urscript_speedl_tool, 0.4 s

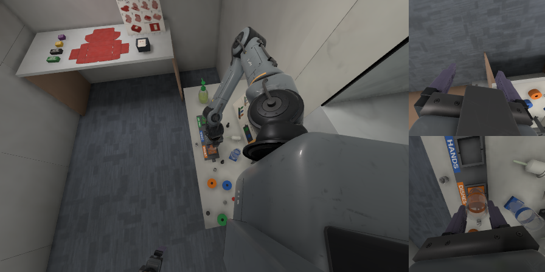R 53 795 293, 1 100 -1, 97 0 23, 49. L -193 757 -263, 0 100 0, 18 0 98, 94. Base. Head -80 66. Camera 923, 0 91 41, 100 0 0

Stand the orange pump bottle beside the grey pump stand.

speedl(in_tool([0.000, 0.000, 0.001, 0.00, 0.00, 0.00]), a=5) # right
rq_move(79) # right
speedl(in_tool([0.000, 0.000, 0.000, 0.00, 0.00, 0.00]), a=5) # left
rq_move(0) # left
set_base([0.000, 0.000, 0.000])
set_head([0.00, 0.00])
